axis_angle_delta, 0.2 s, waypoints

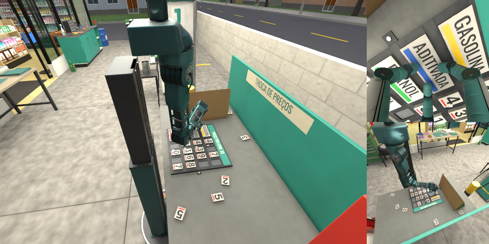R 205 286 32, 0 0 -100, 50 -86 0, 41, tips 0 -28 152, 25 15 152, -26 15 152. Base. Camera 21 -645 819, 10 79 -60, 99 -14 -2

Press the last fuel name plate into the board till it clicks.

position: 0.0 0.0 -0.6; gripper: 4.3; thumb: 0.0 -0.2 0.0; index: 0.0 0.0 0.0; middle: 0.0 0.0 0.1
base: 0.0 0.0 0.0
